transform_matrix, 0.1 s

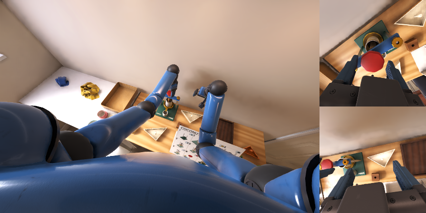R 553 -208 367, 42 0 -91, -22 -97 -11, 94. L 640 8 267, 1 0 -100, -85 -53 0, 69. Base. Camera 96 10 962, 49 8 -87, 15 -99 0
right matrix: 0.881 -0.224 0.417 0.553 -0.249 -0.969 0.004 -0.208 0.402 -0.107 -0.909 0.367; gripper: 0.094
left matrix: 0.535 -0.845 0.008 0.640 -0.845 -0.535 -0.003 0.008 0.007 -0.005 -1.000 0.267; gripper: 0.069
base: 0.000 0.000 0.000

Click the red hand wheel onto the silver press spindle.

right matrix: 0.881 -0.224 0.417 0.553 -0.249 -0.969 0.004 -0.208 0.403 -0.107 -0.909 0.367
left matrix: 0.534 -0.845 0.039 0.632 -0.845 -0.535 -0.011 0.017 0.030 -0.027 -0.999 0.289
